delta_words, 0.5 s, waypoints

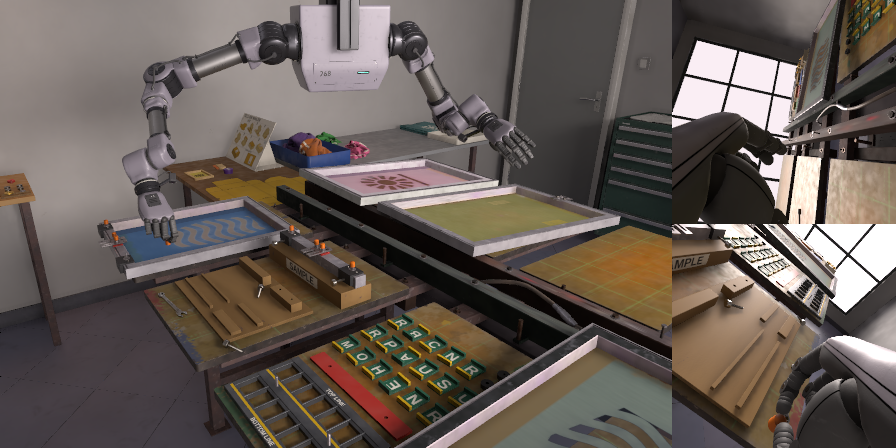R -454 556 1288, 0 100 -2, 58 -2 -81, 2, tips 15 34 108, 22 55 110, 5 45 63, -12 43 56, -28 40 51. L 515 386 1465, 61 74 -28, 13 26 96, 96, tips 15 12 123, 26 -105 124, 5 -106 125, -16 -106 122, -40 -102 103. Base. Camera 668, 0 36 93, 100 0 0

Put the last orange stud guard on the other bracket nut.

R left 127 down 5 away 50 tipnear 1 ccw 3 close 2t501505498i500495497m500499501r500500500l500499501 L right 0 tipaway 0 B500500500
